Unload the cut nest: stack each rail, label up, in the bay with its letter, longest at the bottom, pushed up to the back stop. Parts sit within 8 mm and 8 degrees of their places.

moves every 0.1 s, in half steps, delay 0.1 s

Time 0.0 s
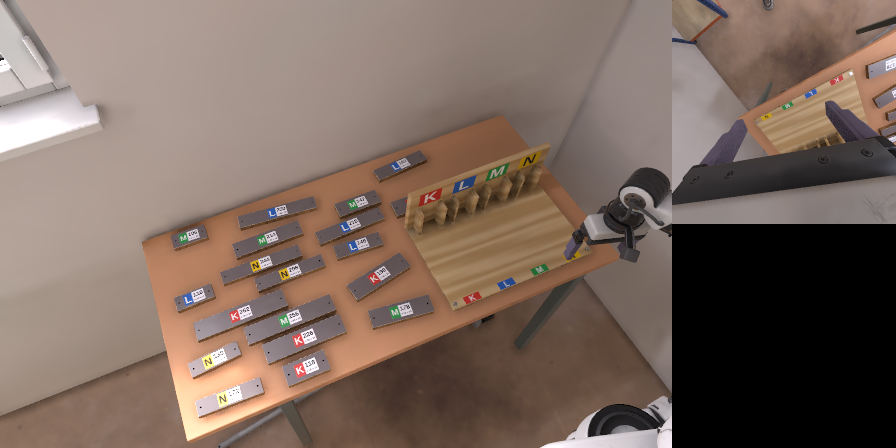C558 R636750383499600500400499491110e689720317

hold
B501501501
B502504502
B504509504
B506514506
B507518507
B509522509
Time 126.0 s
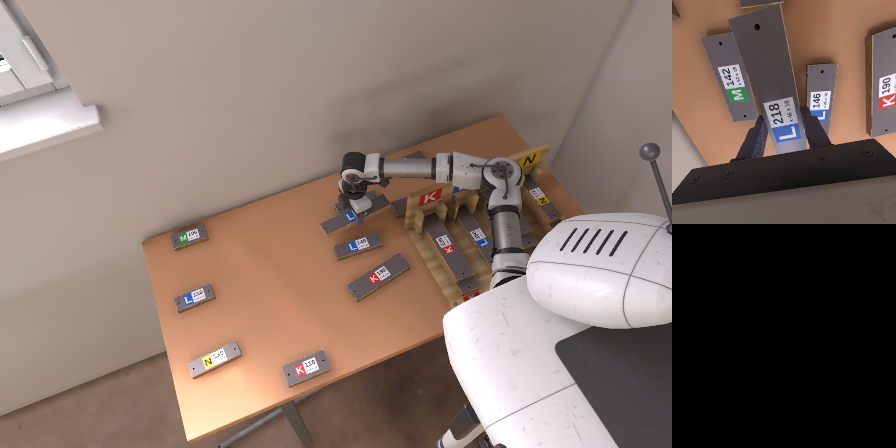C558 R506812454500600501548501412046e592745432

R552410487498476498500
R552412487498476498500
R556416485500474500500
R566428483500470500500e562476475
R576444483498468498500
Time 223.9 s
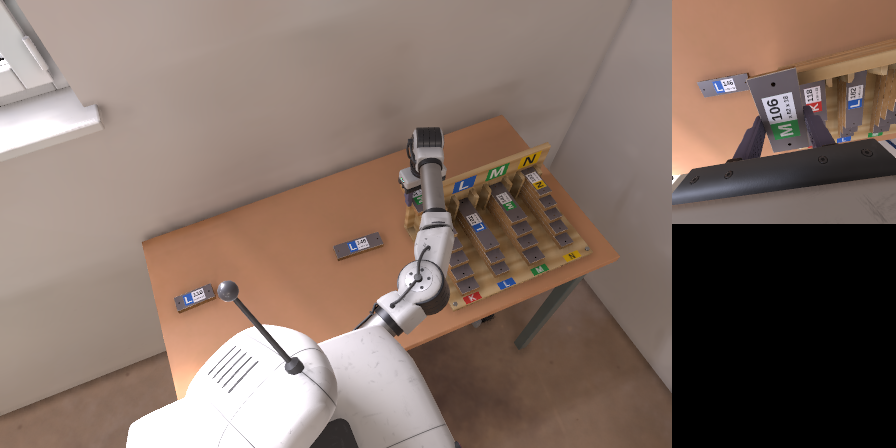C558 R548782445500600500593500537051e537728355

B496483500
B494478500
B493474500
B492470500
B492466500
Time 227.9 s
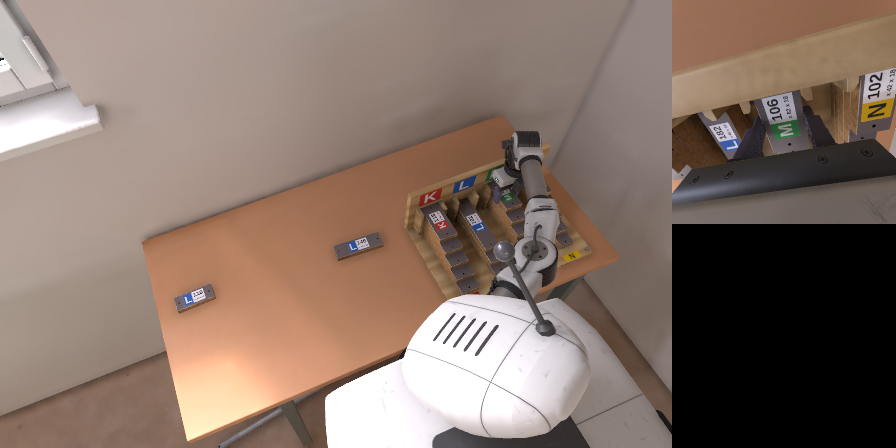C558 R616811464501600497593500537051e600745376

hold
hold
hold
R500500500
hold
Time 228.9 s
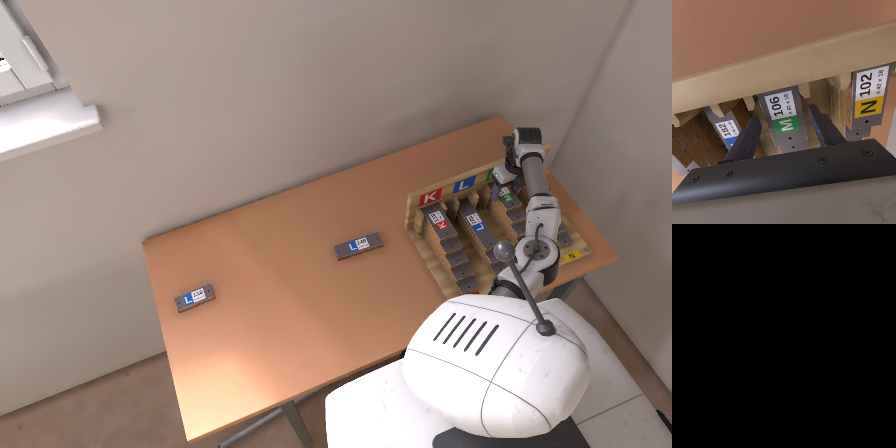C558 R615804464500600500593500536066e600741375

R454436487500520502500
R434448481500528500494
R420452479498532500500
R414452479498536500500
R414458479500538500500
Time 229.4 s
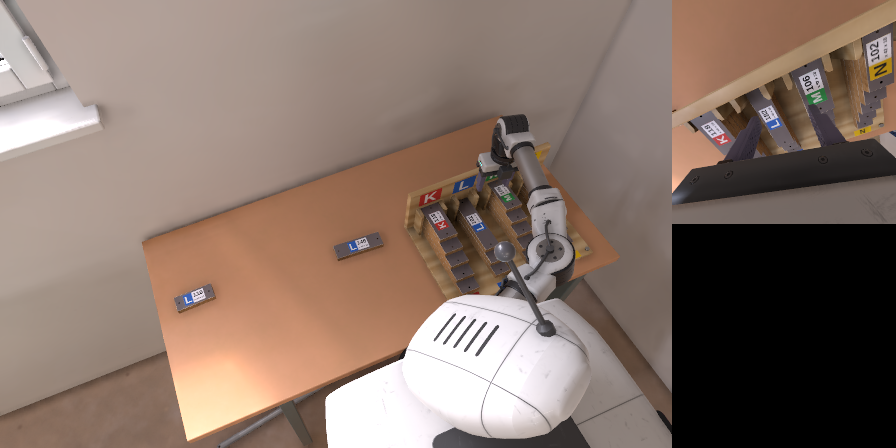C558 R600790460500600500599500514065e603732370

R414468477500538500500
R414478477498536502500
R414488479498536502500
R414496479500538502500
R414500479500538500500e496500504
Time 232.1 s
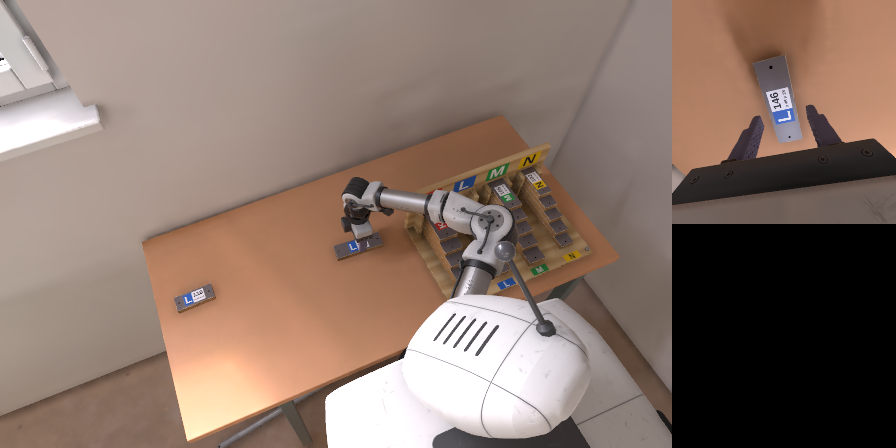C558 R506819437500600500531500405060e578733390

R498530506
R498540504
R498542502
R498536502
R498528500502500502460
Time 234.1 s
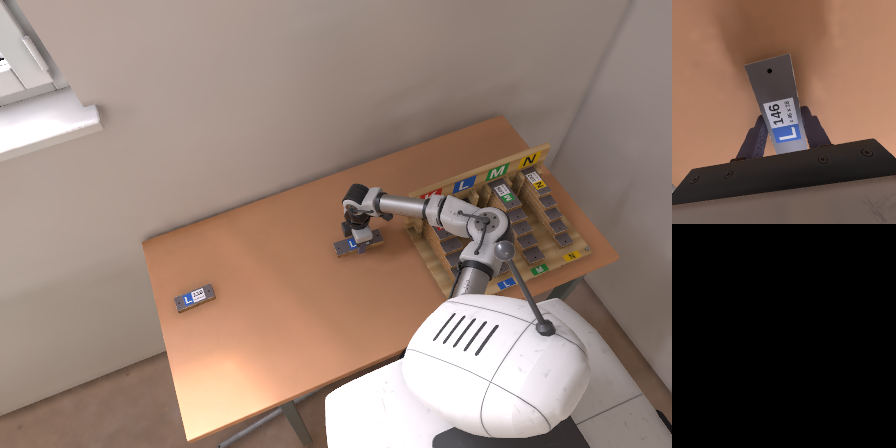C558 R506826438500600500532500405045e578738391

R534408500500482500500
R546406499498476500500
R552404499498474498500
R552406501500472498500
R556410501500470500500e535472462
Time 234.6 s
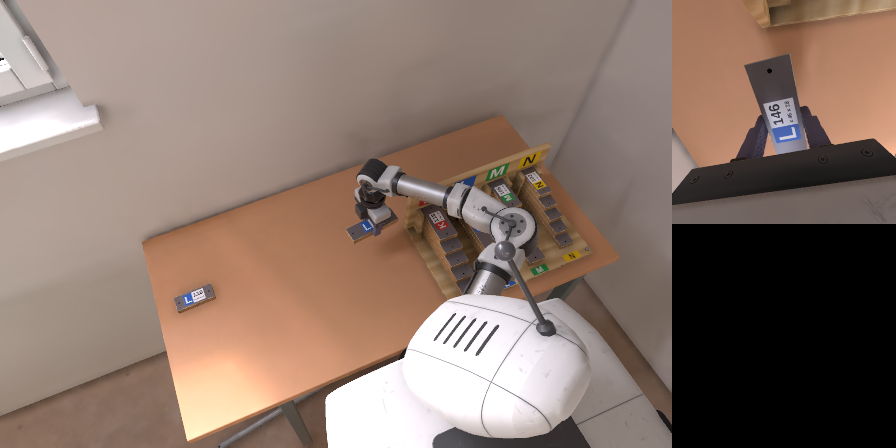C558 R519798438500600500553500415045e587723381

R560416501500468500500e542502467
R566434503500466500500e540512471
R570456503500464500500
R570478501500464500500
R570492501500462500500
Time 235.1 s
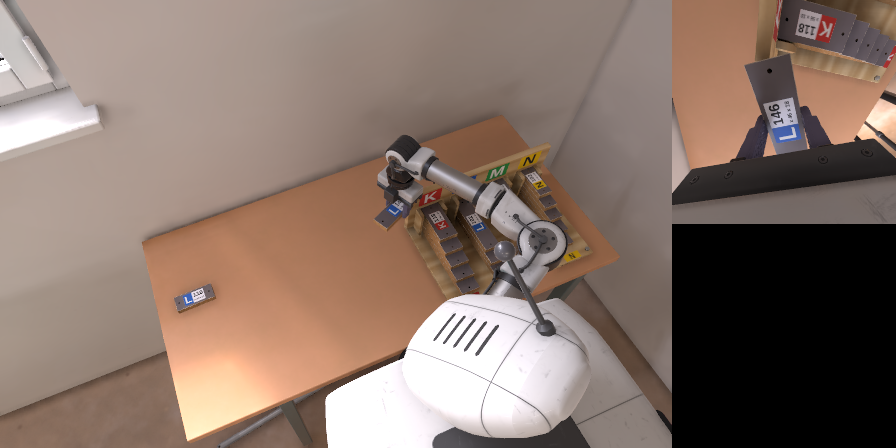C558 R535782439500600500575501434045e596723373

R572498503500462500500
R572500503500464498500
R572500503500464498500
R570500503500462500500
R570500501500462500500
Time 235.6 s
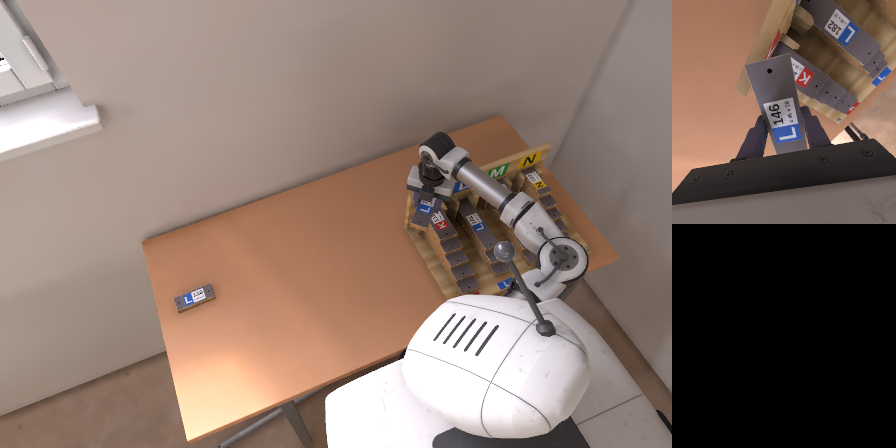C558 R555782439500600500593500463045e605726365

R572500501500464500500
R572502501500464500500e518500472
R570508503500462498500
R570518503500462498500
R572528503500464500500
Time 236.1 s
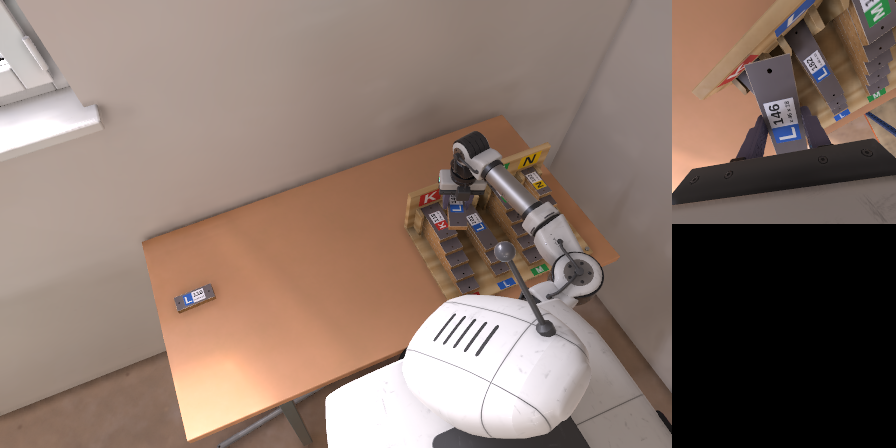C558 R574783440500600500600500498045e611729358

R572542501500464500500
R568550501500464500500
R560550503500468500500
R550544503500472500500
R536534501500482498500
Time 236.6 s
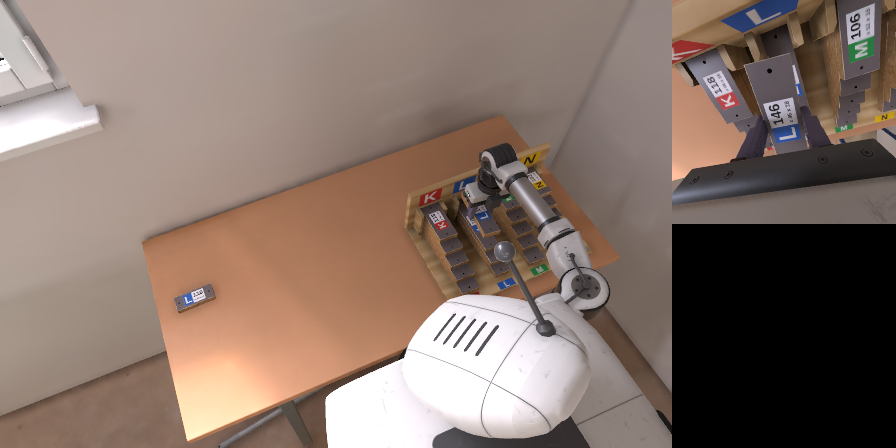C558 R592796440500600500595500530045e615737353

R520526500500490500500
R508514500
hold
hold
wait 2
R496512510
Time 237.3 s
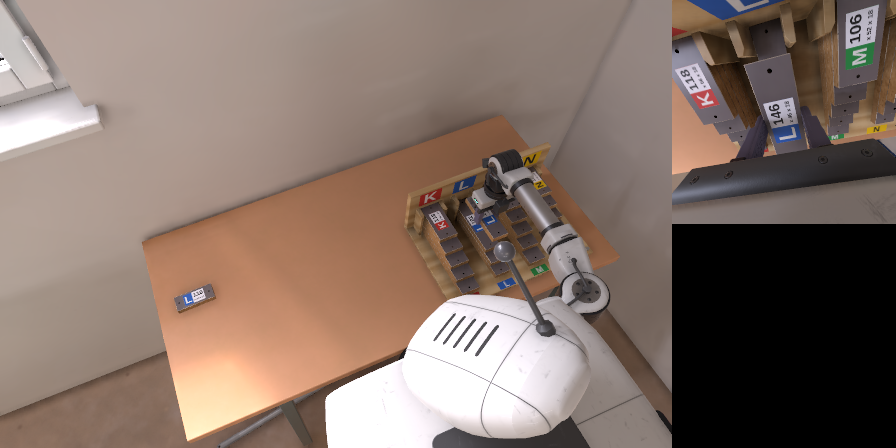C558 R596800440500600500593500536045e617740352

R492528520498500498500
R488546530
R485554536
R485548536
R488538530
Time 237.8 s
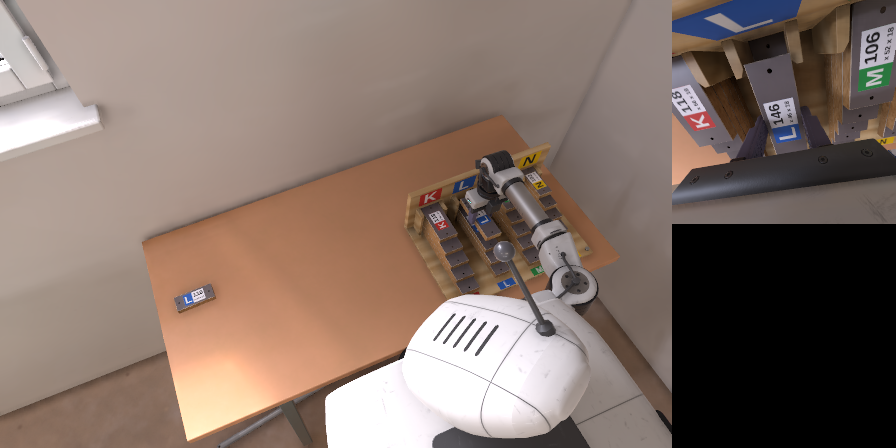C558 R594809446501600498593500537045e613745359

R492524522
R496512512500500500515
R498504506
hold
hold
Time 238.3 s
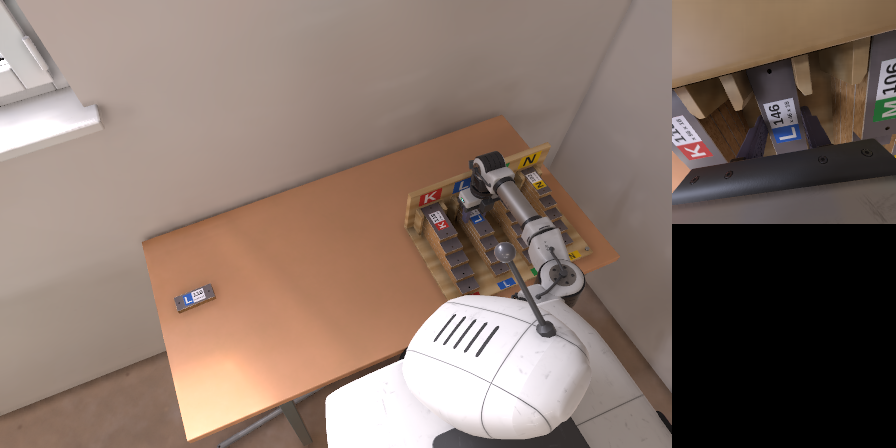C558 R592815451501600498593500537046e610748363

hold
hold
hold
hold
hold
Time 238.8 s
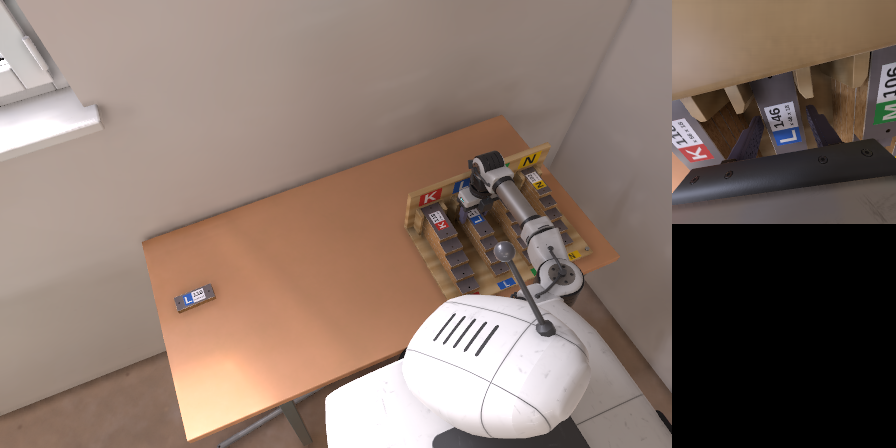C558 R591815451501600498593500536060e610748364

R500482500502500500500
R498460500504500502500
R492448496
R480446494
R454454489
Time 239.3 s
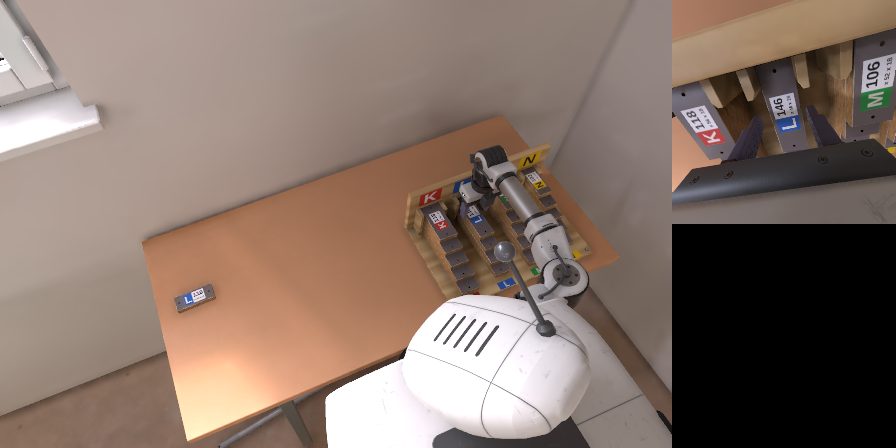C558 R590807451500600500593500536060e611745362

R430464483
R412478477
R398490473
R392496472
R392498472
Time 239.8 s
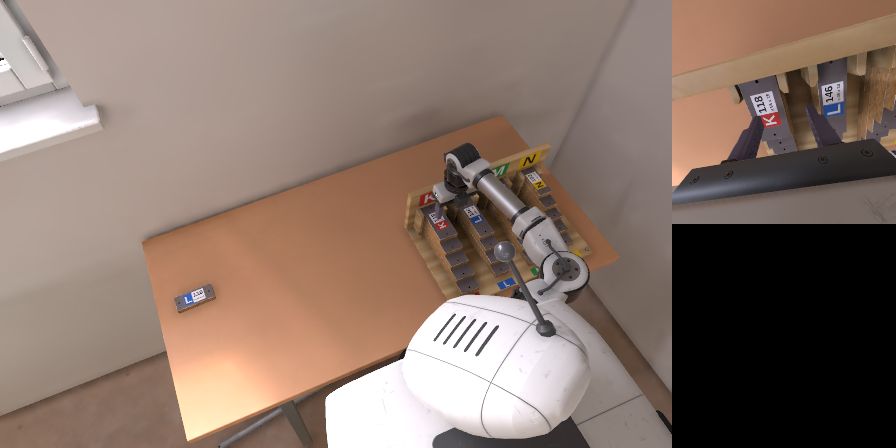C558 R568800445500600501593500536060e609739363

R394500472498500500500
R394502472
R396506472e471506536
R398506475
R398508475500508500500
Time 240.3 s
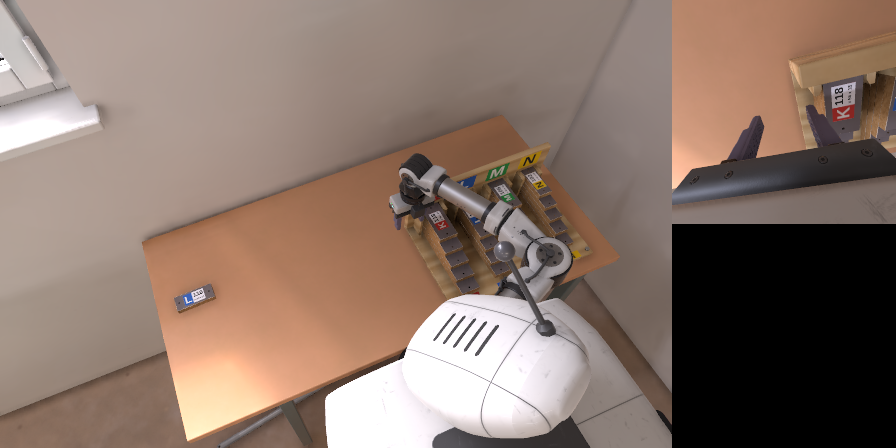C558 R539800438500600500593500536060e603738371

R396512474500518500500
R394512474500524502500
R394510474500528502500
R394510472500532500500
R394512472500534500500
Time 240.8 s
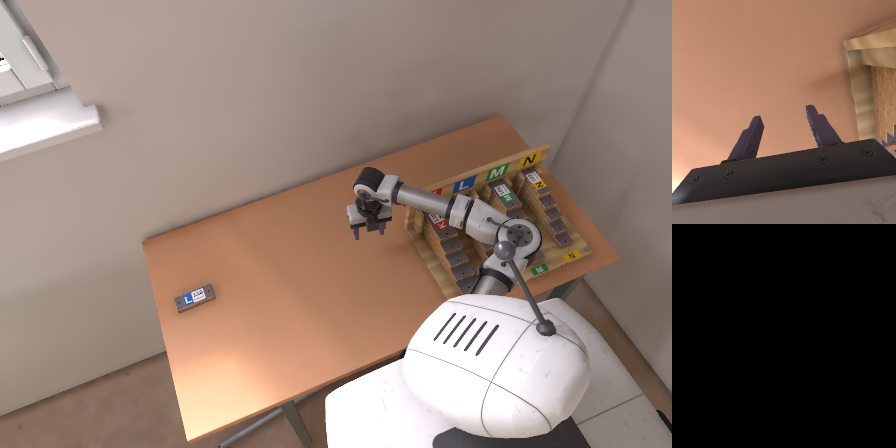C558 R511803431500600500599500517060e590737383

R394512472500534500500
R394510474500534500500
R394510474500534500500
R394510472500532502500e420510533
R392510472500532502500e416510529
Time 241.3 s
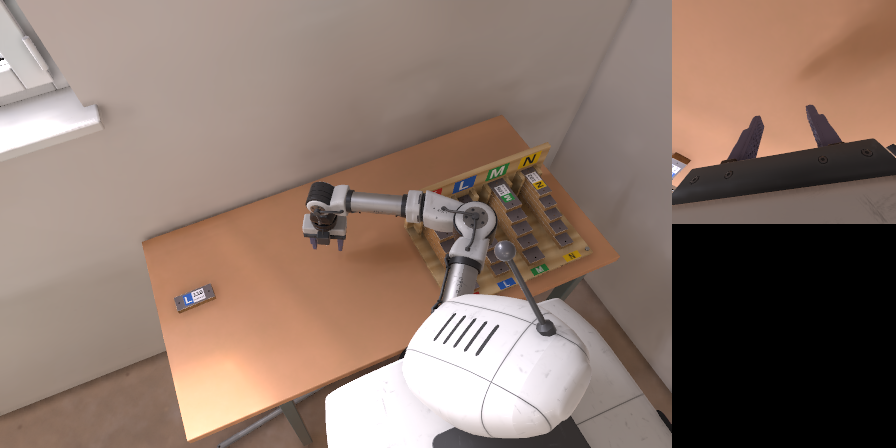C558 R482806424501600500599499485060e569736395

R392510474500534500500e410506525
R392510474502534500500e404506521
R394512472502532500500
R394512472500532502500
R392510474500534502500
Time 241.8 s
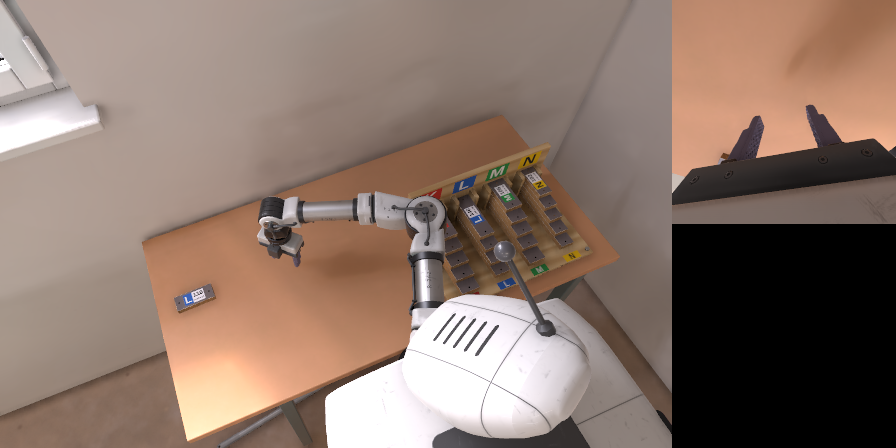C558 R452809416501600500590499456060e544739401

R392510474500534500500
R392510474500532500500
R394510474500532502500
R394510472502532502500
R392510472502534502500
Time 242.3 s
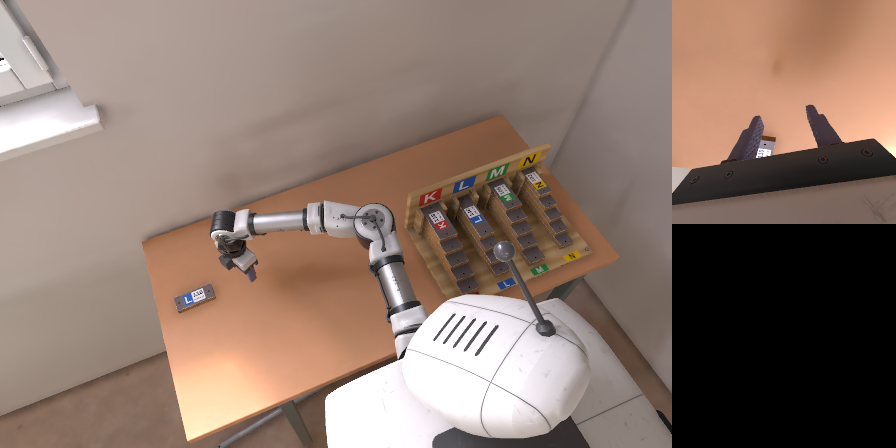C558 R423812409500600500572499430060e515742399

R390510472500534502500
R394510474500532500500
R398510475500530500500
R410510479500526502500
R428508483502522502500
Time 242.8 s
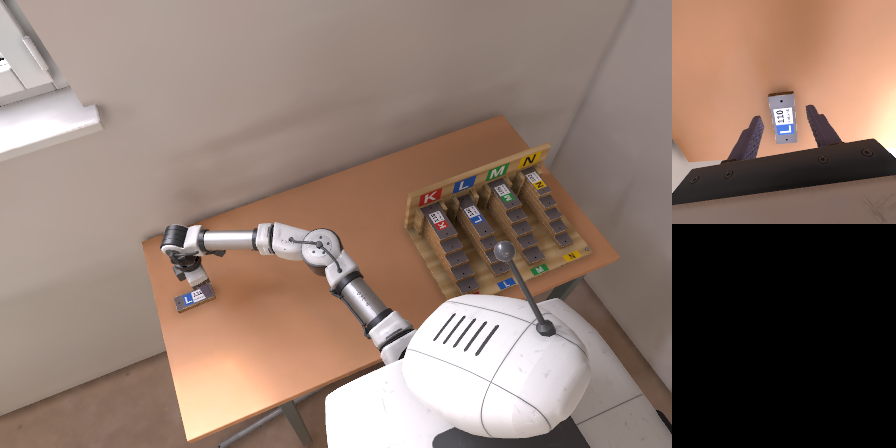C558 R395815401501600499547499412060e486746386

R454514491502514502500
R476522498500506502500
R492516502500502500500
hold
R500500500
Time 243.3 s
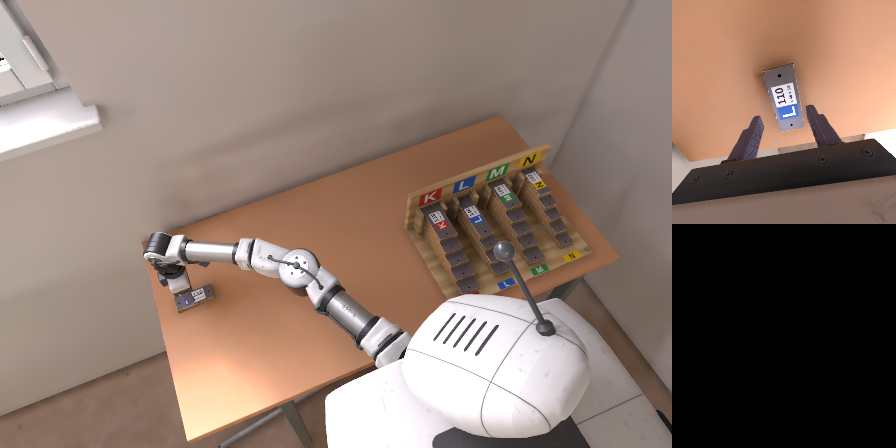C558 R386819399500600500539500408060e473751376

hold
R500504500
R502516498
R502530496
R502542494
R502546496
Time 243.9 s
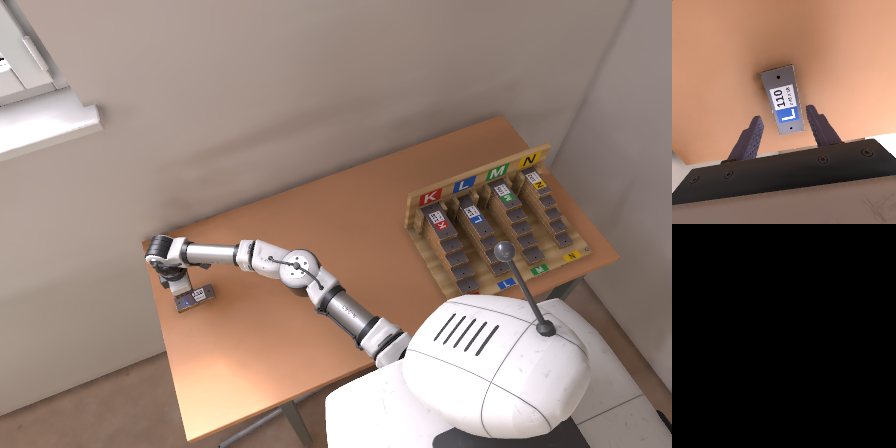C558 R386822399500600500539500408060e473752377

R500542498
R500532500500500502460
R500518500500500502460
R500508500500500500460
R500504500500500500460
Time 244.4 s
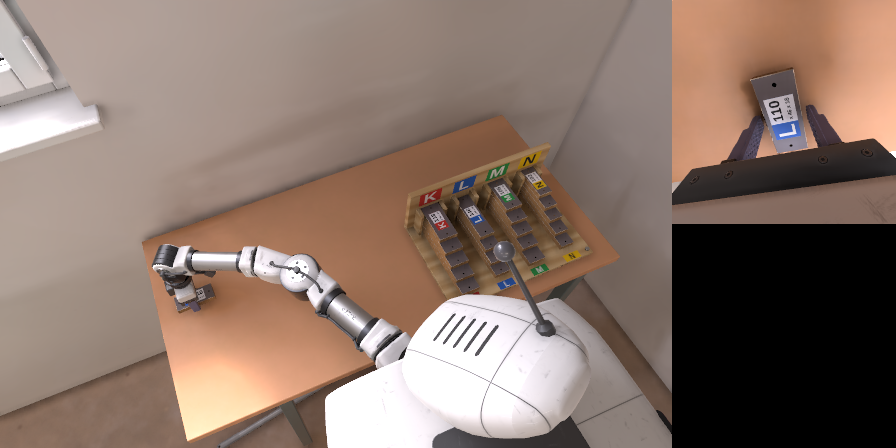C558 R387832398500600500539500408058e474757377

R500502500500500500460
R500502500500500500490
R500502500500498500490
R500502500500500500490
hold
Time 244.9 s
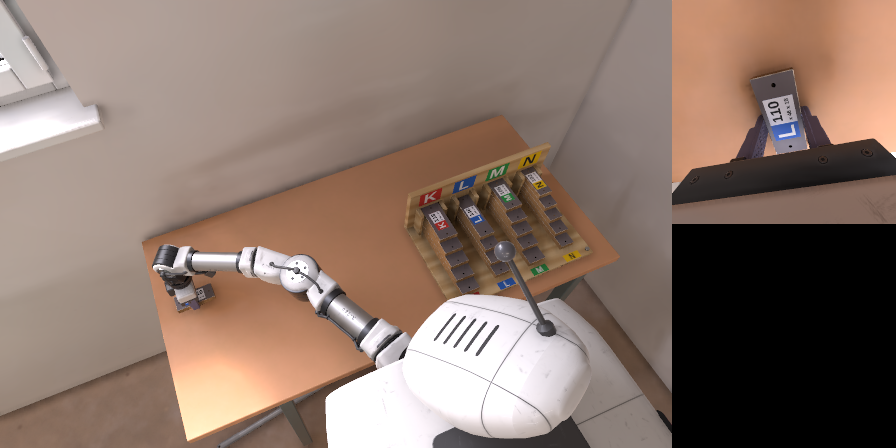C558 R387832398500600500539500408045e473757376

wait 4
R500484500
R504464500500498500500
R518448504500496500500
R536444509500492498500
R564454513500486498500
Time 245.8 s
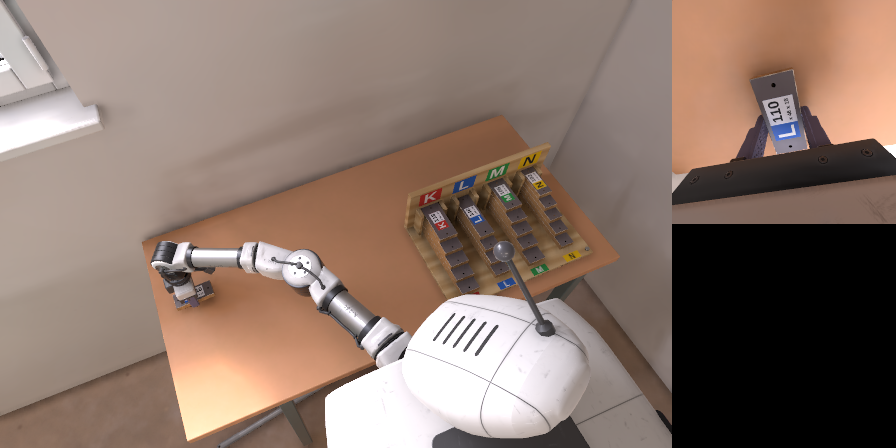C558 R388826399500600500541500409045e476753379

R588468517500482500500
R602474521500480500500
R606474524498478498500
R606474524498478498500e605482544
R606476522500478498500
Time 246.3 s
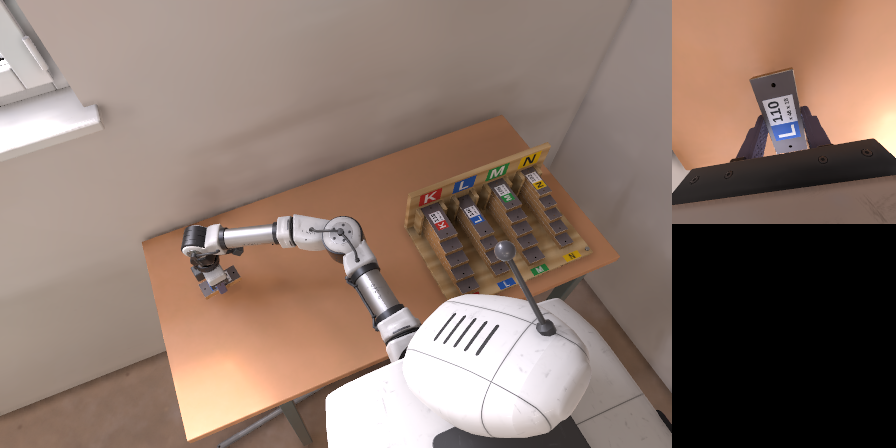C558 R411816404500600500555501417045e500744394

R606474524500478500500
R606474524498478500500
R606474522498478498500
R606474522500478498500
R604474524500476498500
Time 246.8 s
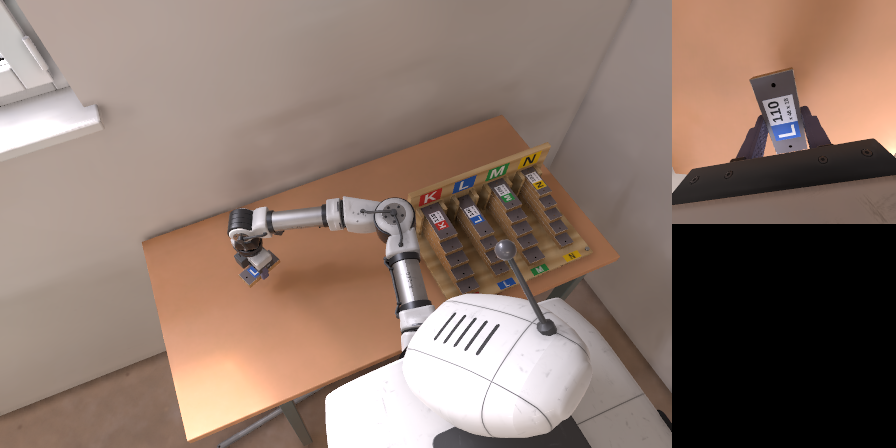C558 R439809410500600500571500430045e529739401

R604474524500478500500
R604474524500478500500
R604474522498478498500
R604472522498478498500
R604472524500478500500
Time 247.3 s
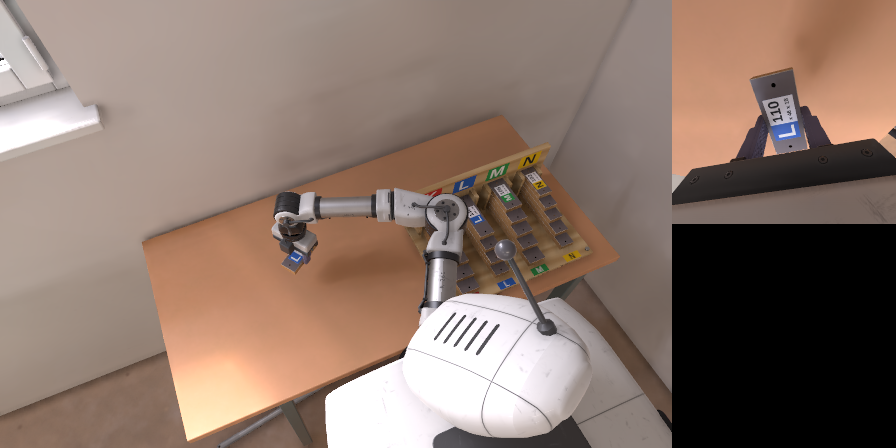C558 R468801416500600500585500447045e556734398

R604472524500478500500
R604474522500478498500e581500463
R602474521500478498500e579502459
R602474521500478500500
R602472523500478500500
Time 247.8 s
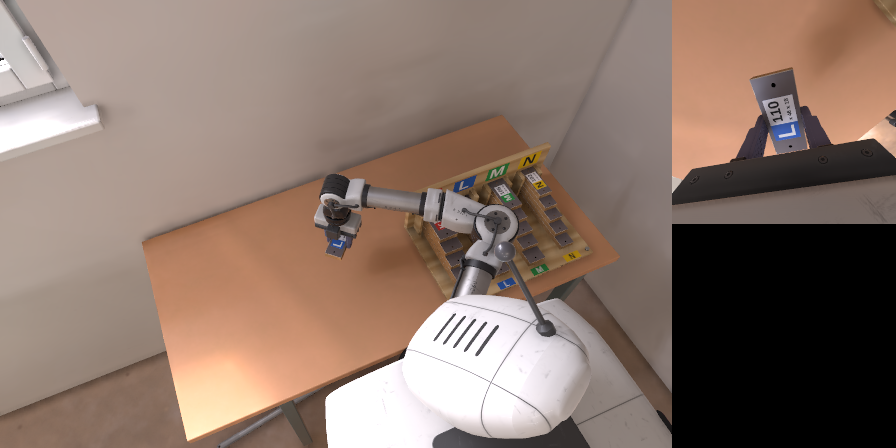C558 R496794422500600500594500465045e580732388

R602474523500478498500
R604474524500478498500
R604474524500478500500
R604474522498478500500
R602476523500478500500
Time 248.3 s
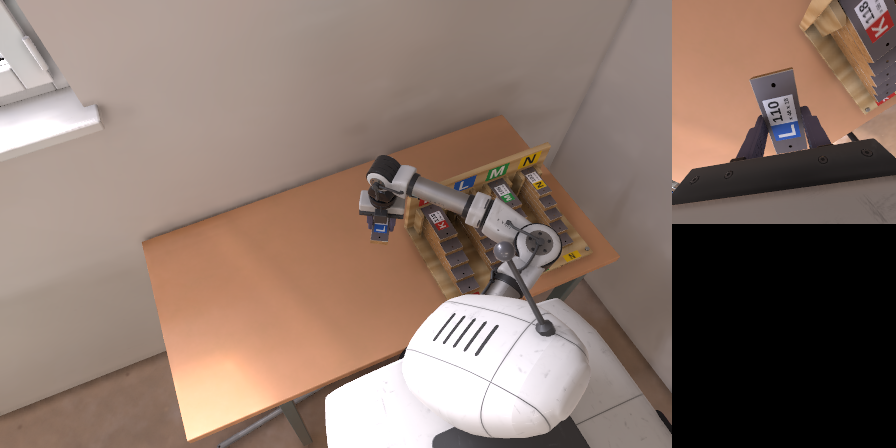C558 R524786429500600500599500486045e598731375

R602480523500478498500
R604486524500478498500
R606500524500478500500
R604514524500478500500
R602526523500478500500
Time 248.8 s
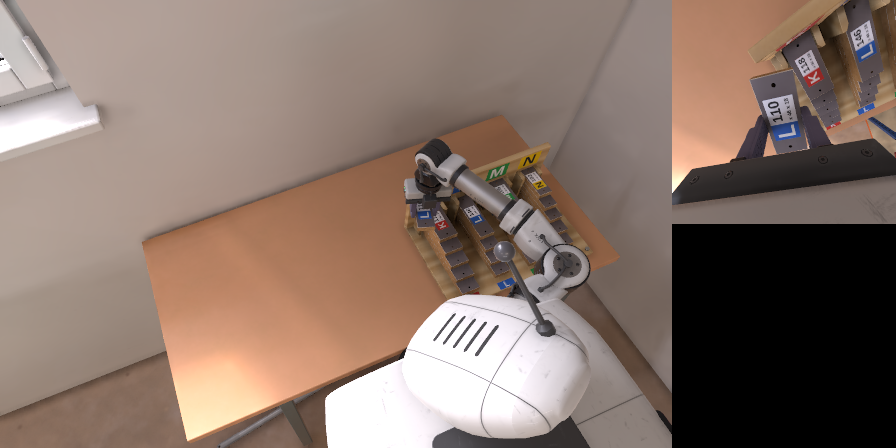C558 R553783435500600500600500507045e608733363

R600534523500478500500
R600538523500478498500
R598536523502478498500
R592534521502480500500
R580530517502484500500
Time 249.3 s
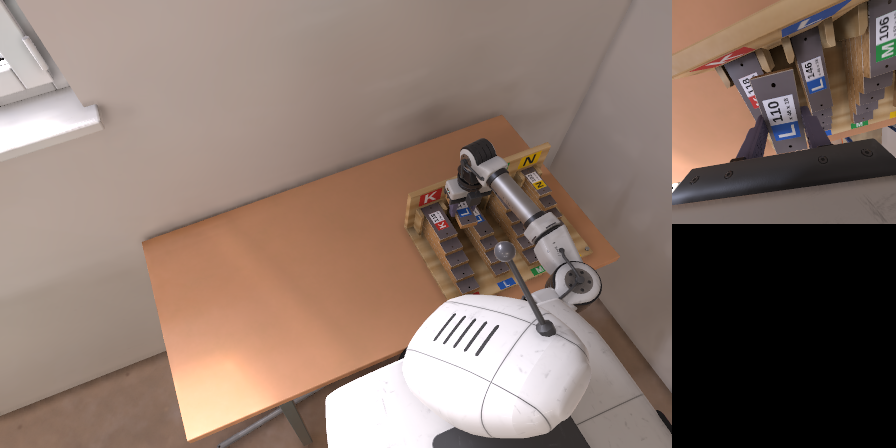C558 R580792441500600500596500527045e614739357

R558524513500488500500
R538514509500492498500
R518506504
hold
hold
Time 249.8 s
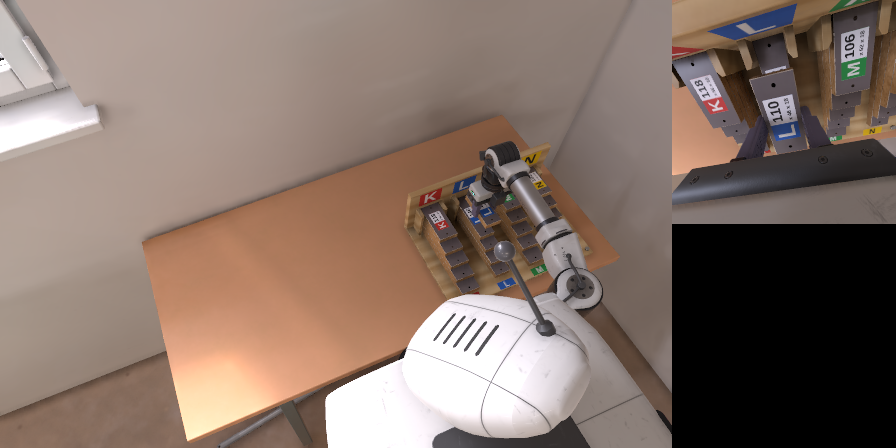C558 R595797444500600500593500537045e615743356

hold
R496512510498500500500
R492526520496500500500
R488540530
R485548536
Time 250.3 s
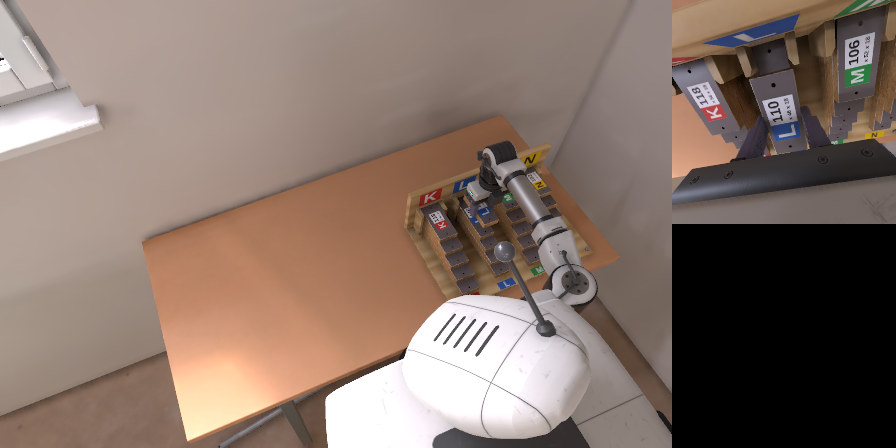C558 R593801447500600498593501536045e613744358

R486544534
R488534528
R492524520
R496512514500498500514
R498506506
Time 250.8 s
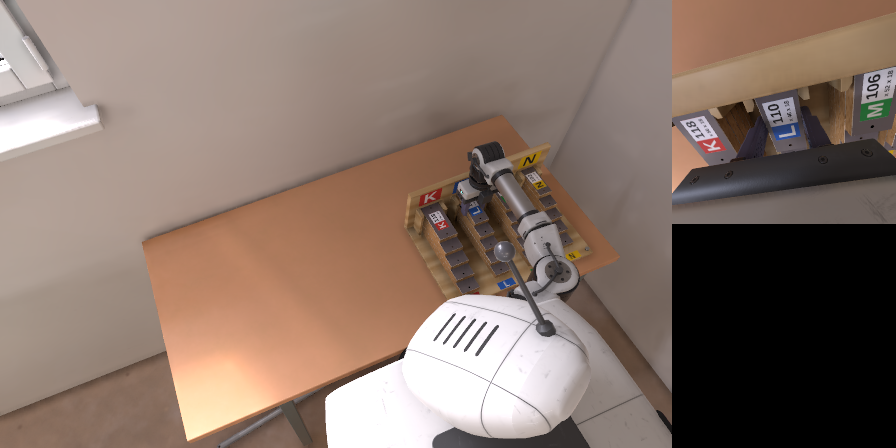C558 R590810454501600497593500537046e608749366

R498506506502500500500
hold
hold
hold
hold
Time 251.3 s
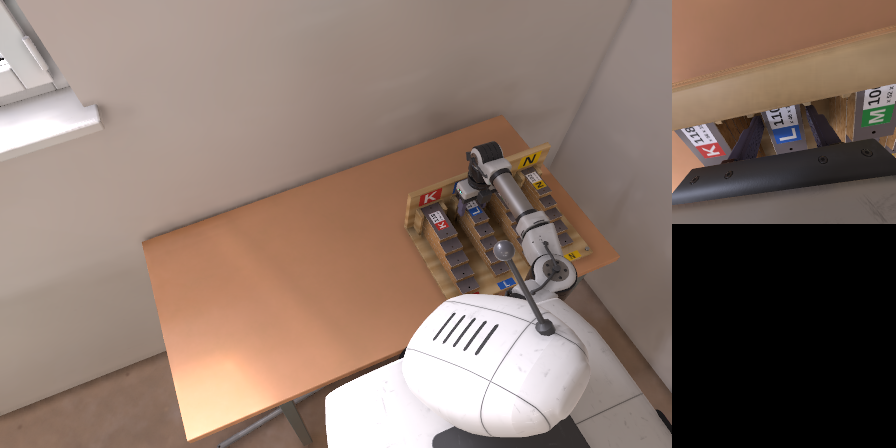C558 R590811455501600497593500537060e608749367

hold
hold
R500484500502500500500
R500466500504500502540
R500442500504500502540
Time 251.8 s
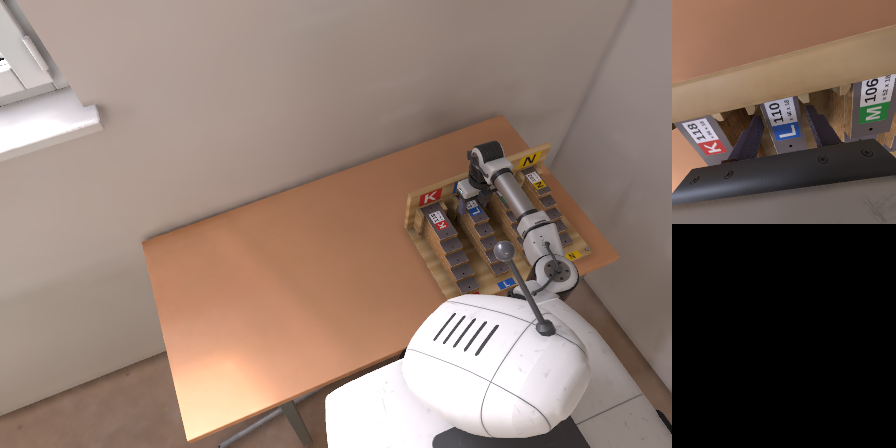C558 R590809455501600499593500537060e608749367

R500424498502500500540
R504414488500500500540e502464492
R508414474500500500532
R515428458
R519442450
